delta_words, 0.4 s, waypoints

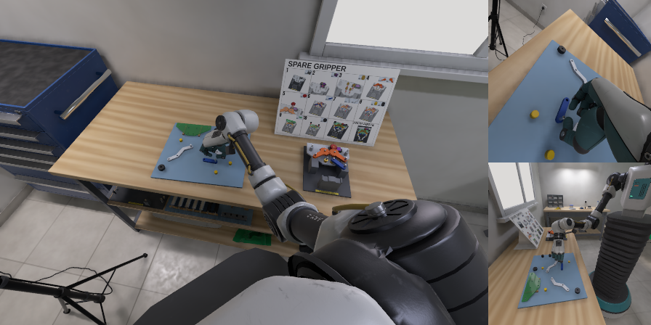R -111 654 509, -4 100 1, -98 -4 22, 5, tips 17 32 106, 18 62 108, 6 43 74, -10 40 66, -21 39 59. Base. Head -31 53. Camera 1494, 0 80 59, 100 0 0

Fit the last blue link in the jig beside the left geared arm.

R right 1 down 21 near 1 close 1t500500500i500500500m500500500r500500499l500500500 B500500500 E500500
